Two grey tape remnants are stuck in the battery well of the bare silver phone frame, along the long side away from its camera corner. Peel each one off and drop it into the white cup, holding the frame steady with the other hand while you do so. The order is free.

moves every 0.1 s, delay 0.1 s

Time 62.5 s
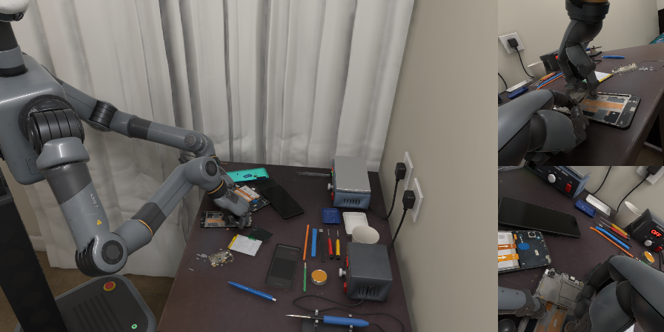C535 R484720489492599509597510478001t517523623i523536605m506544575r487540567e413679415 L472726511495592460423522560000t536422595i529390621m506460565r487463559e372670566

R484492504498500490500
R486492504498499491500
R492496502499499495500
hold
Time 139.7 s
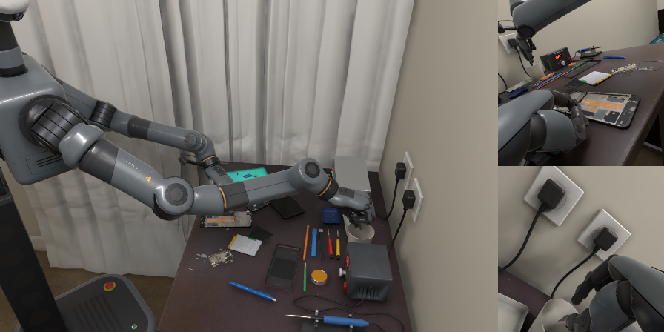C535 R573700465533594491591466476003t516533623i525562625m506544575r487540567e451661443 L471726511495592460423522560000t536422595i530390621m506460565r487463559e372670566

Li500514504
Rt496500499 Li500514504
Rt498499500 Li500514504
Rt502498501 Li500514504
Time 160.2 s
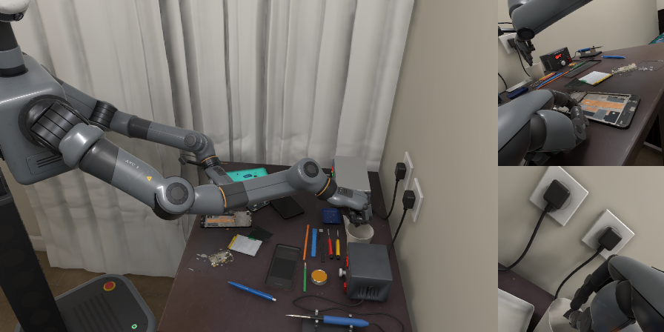C535 R573701467533594491591466476000t517537623i524552624m506544569r487541562e451661443 L471726511495592460423522560000t536422595i530390620m506460565r487463559e372670566

Li500515504
Rt500501500i500499500 Li500515504
Li500515505
Rt500502500i500499500 Li500515505
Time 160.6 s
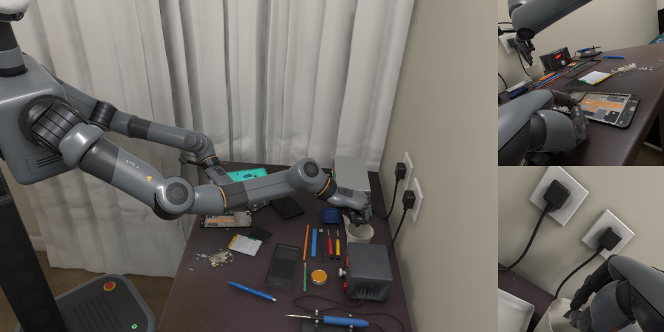C535 R573701467533594491591466476000t517537623i524551624m506544569r487541562e451661443 L471726511495592460423522560000t536422595i530390620m506460565r487463559e372670566

Ri500498500 Li500515505
Li500515504
Rt500502499i500497499 Li500515504
Li500515504
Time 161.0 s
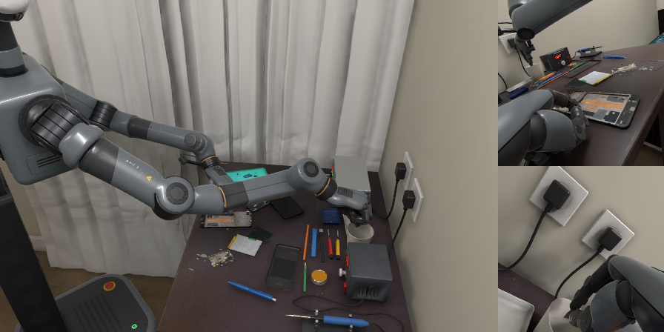C535 R573701467533594491591466476000t517538623i524551624m506544569r487541562e451661443 L471726511495592460423522560000t536422595i530390621m506460565r487463559e372670566

Rt501503499 Li500515504
Li500515504
Rt500499500i500501500 Li500515504
Rt500499500 Li500515504
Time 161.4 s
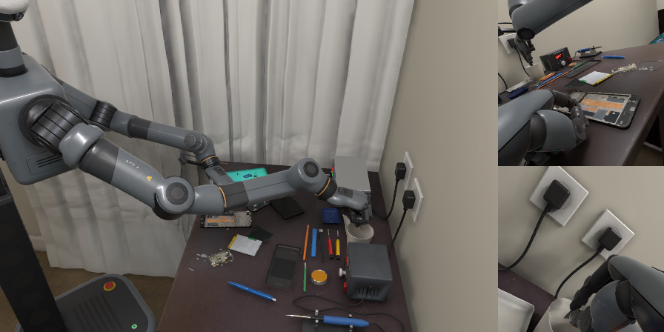C535 R573701467533594491591466476000t517538623i524550624m506544569r487541562e451661443 L471726511495592460423522560000t536422595i530390621m506460565r487463559e372670566

Ri500501500 Li500515504
Rt500501500i500501500 Li500515504
Rt500501500i500501500 Li500515504
Ri500502501 Li500515504
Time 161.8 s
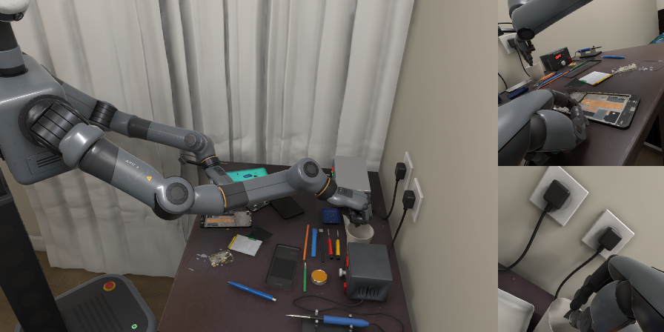C535 R573701467533594491591466476000t517537623i524552624m506544569r487541562e451661443 L471726511495592460423522560000t536422595i530390621m506460565r487463559e372670566

Ri500502501 Li500515504
Ri500502501 Li500515504
Li500514504
Ri500501500 Li500514504
Ri500501500 Li500514504
Ri500501500 Li500514504
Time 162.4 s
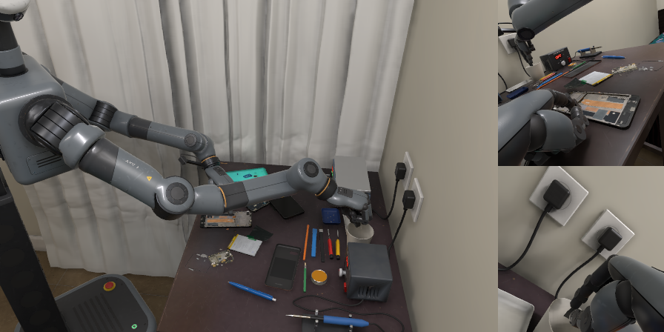C535 R573701467533594491591466476000t517538623i524555625m506544569r487541562e451661443 L471726511495592460423522560000t536422595i530390621m506460565r487463559e372670566

Ri500501500 Li500514504
Rt500498501i500496500m500500506r500500505 Li500514504
Rt500501500i499496499 Li500514504
Rt501508498i499490496m500500503r500500502 Li500514504
Rt502515495i499487493m500500497r500500497 Li500514504
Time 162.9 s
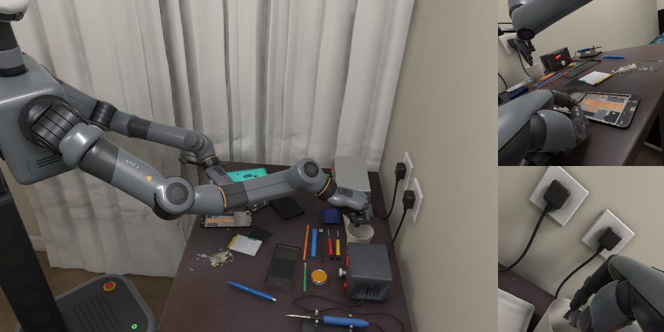C535 R573701467533594491591466476000t517538623i524551624m506544574r487541566e451661443 L471726511495592460423522560000t536422595i530390621m506460565r487463559e372670566

Rt502516494i499486493r500500497 Li500514504
Rt502515494i499486493m500500497r500500497 Li500514504
Ri499486493m500500497r500500497 Li500514504
Rm500500497 Li500514504
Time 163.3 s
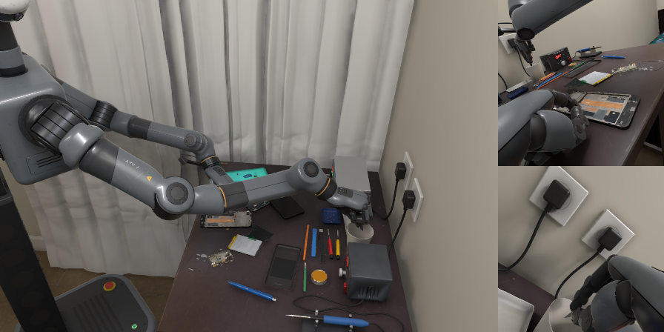C535 R573701467533594491591466476000t515541622i524549623m506544570r487541562e451661443 L471726511495592460423522560000t536422595i530390621m506460565r487463559e372670566

Rt504513495m500500497r500500497 Li500514504
Rm500500497r500501497 Li500514504
Rm500500497 Li500514504
Rt499500500i500504501m500500501r500500501 Li500514504
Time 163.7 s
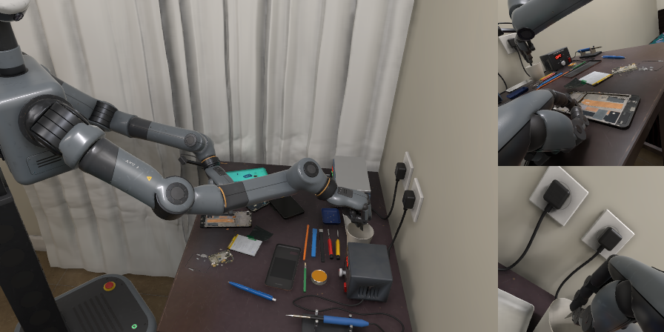C535 R573701467533594491591466476000t515541622i524549623m506544566r487541558e451661443 L471726511495592460423522560000t536422595i530390621m506460565r487463559e372670566

Rt499500500 Li500514504
Rt500501500m500500502 Li500514504
Ri500504501 Li500514504
Rt501500500 Li500514504
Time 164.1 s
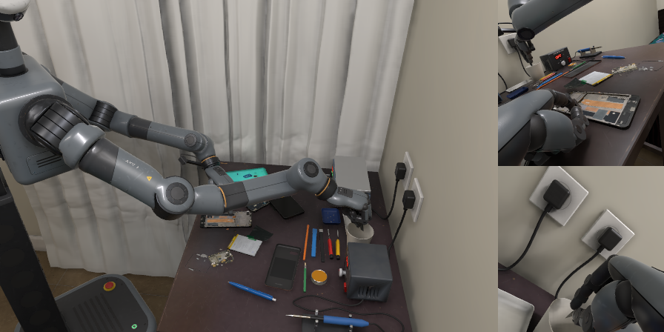C535 R573701467533594491591466476000t515542622i524554624m506544567r487541560e451661443 L471726511495592460423522560000t536422595i530390621m506460565r487463559e372670566

Ri500504500 Li500514504
Ri500504500 Li500514504
Li500514504
Li500514504
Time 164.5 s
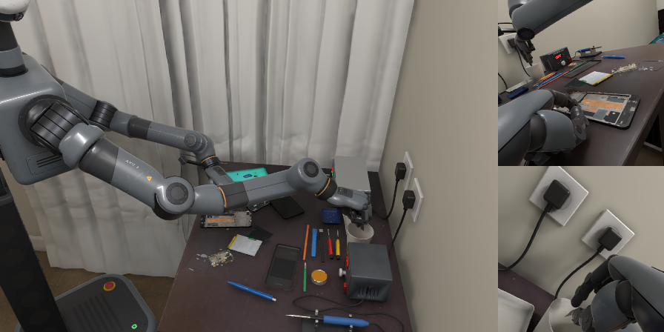C535 R573701467533594491591466476000t515541622i525558625m506544567r487541560e451661443 L471726511495592460423522560000t536422595i530390621m506460565r487463559e372670566

Li500514504
Li500514504
Li500514504
Li500514504
R499501500 Li500514504
R492498497 Li500514504
R487496494 Li500514504
R490497495 Li500514504
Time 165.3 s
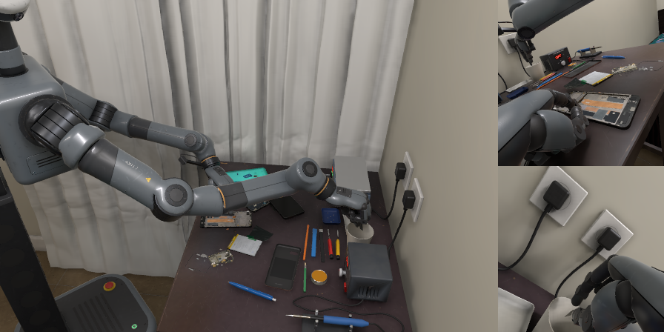C535 R570700466533594491591466476000t515541622i525559625m506544567r487541560e449663439 L471726511495592460423522560000t536422595i530390621m506460565r487463559e372670566

Li500514504
Li500514504
Li500514504
Li500514504
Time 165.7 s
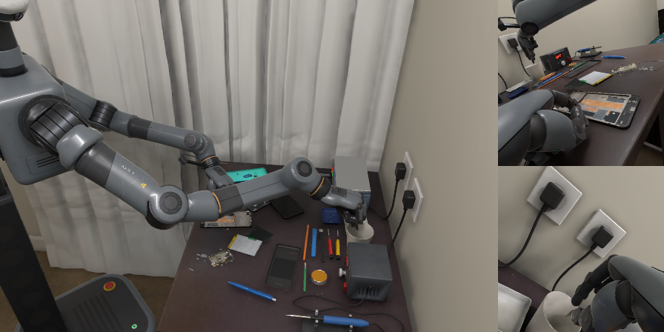C535 R568699465533594491591466476000t515541622i525559625m506544567r487541560e448663438 L471726511495592460423522560000t536422595i530390621m506460565r487463559e372670566

Rt502500500i500502500 Li500514504
Rt506499501i500504500 Li500514504
Rt506499501 Li500514504
Rt506499501i500504500 Li500514504
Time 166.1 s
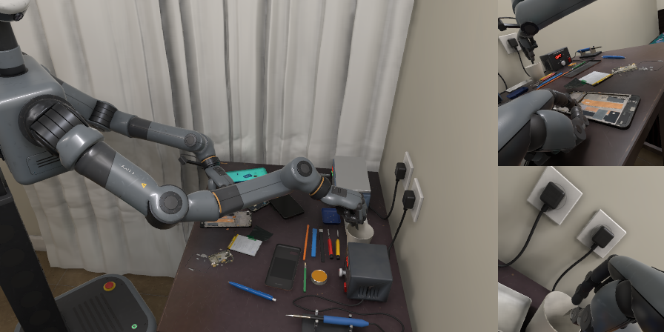C535 R568699465533594491591466476000t520541623i525562625m506544567r487541560e448663438 L471726511495592460423522560000t536422595i530390621m506460565r487463559e372670566

Rt507499500i501503500 Li500514504
Rt507499500 Li500514504
Rt507499500 Li500514504
Rt507499500 Li500514504
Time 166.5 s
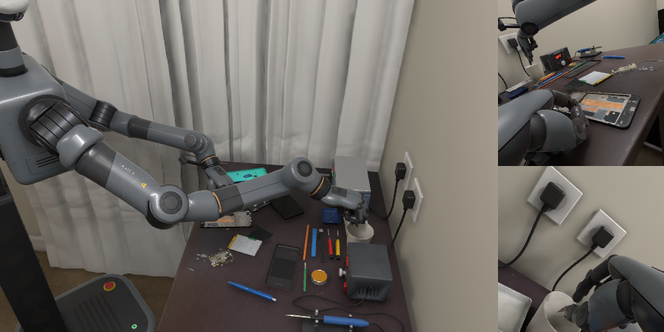C535 R568699465533594491591466476000t528539623i525565625m506544567r487541560e448663438 L471726511495592460423522560000t536422595i530390621m506460565r487463559e372670566

Rt507500499 Li500514504
Rt507500499 Li500514504
Rt507500499 Li500514504
Rt507499499 Li500514504
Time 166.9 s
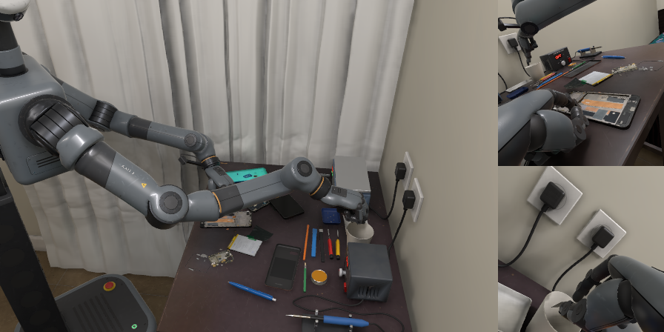C535 R568699465533594491591466476000t537539622i525565625m506544567r487541560e448663438 L471726511495592460423522560000t536422595i530390621m506460565r487463559e372670566

Rt507500499 Li500514504
Rt507500499 Li500514504
Rt507500499 Li500514504
Rt507500498 Li500514504
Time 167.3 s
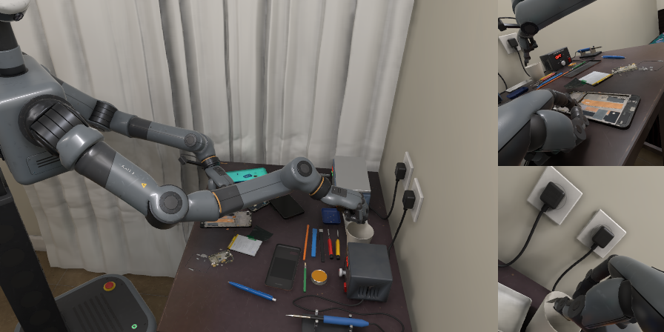C535 R568699465533594491591466476000t546539621i525565625m506544567r487541560e448663438 L471726511495592460423522560000t536422595i530390621m506460565r487463559e372670566

Rt505500498 Li500514504
Rt502500499 Li500514504
Rt497500501 Li500514504
Rt494500502i500496500 Li500514504
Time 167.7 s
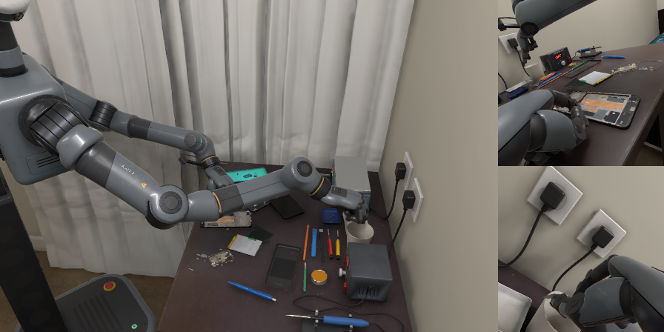C535 R568699465533594491591466476000t550539620i525565625m506544567r487541560e448663438 L471726511495592460423522560000t536422595i530390621m506460565r487463559e372670566

Rt493500502i499494499 Li500514504
Rt493500501i499494499 Li500514504
Rt495500501i500493498 Li500514504
Rt498500500i499494498 Li500514504
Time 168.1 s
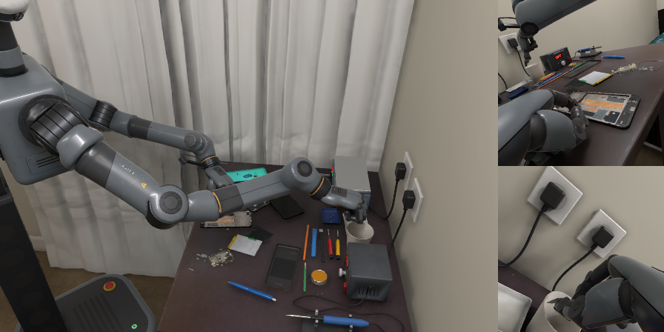C535 R568699465533594491591466476000t541539622i525558624m506544567r487541560e448663438 L471726511495592460423522560000t536422595i530390621m506460565r487463559e372670566

Rt504500499i500494498 Li500514504
Rt507500499i500495499 Li500514504
Rt507500499i500495499 Li500514504
Rt507500499i500495499 Li500514504
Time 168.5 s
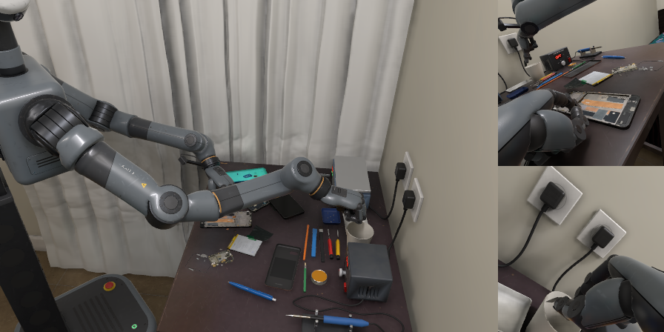C535 R568699465533594491591466476000t547539621i524551622m506544567r487541560e448663438 L471726511495592460423522560000t536422595i530390621m506460565r487463559e372670566

Rt504500499 Li500514504
Rt501500499 Li500514504
Rt495500501 Li500514504
Rt493500501 Li500514504
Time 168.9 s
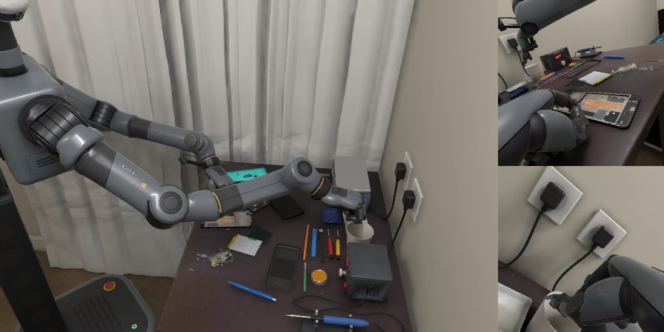C535 R568699465533594491591466476000t549539620i524548621m506544567r487541560e448663438 L471726511495592460423522560000t536422595i530390621m506460565r487463559e372670566

Rt493500502 Li500514504
Rt493500501 Li500514504
Rt496500501 Li500514504
Rt501500500 Li500514504
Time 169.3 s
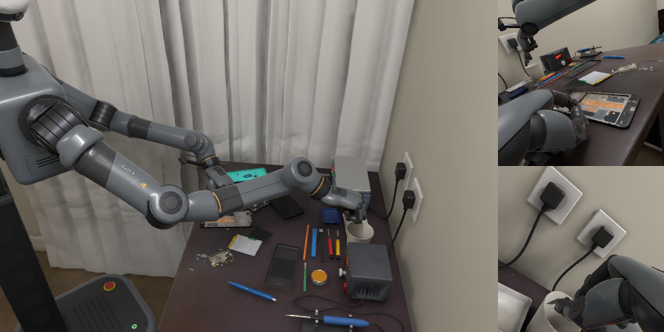C535 R568699465533594491591466476000t540539622i524548621m506544567r487541560e448663438 L471726511495592460423522560000t536422595i530390621m506460565r487463559e372670566

Rt506500499 Li500514504
Rt507500499 Li500514504
Rt507500498 Li500514504
Rt506500498 Li500514504
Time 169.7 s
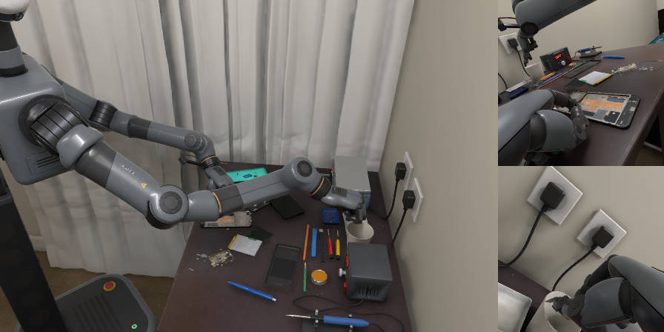C535 R568699465533594491591466476000t547539621i524548621m506544567r487541560e448663438 L471726511495592460423522560000t536422595i530390621m506460565r487463559e372670566

Rt503500499 Li500514504
Rt499500500 Li500514504
Rt493500502 Li500514504
R503502495 Li500514504
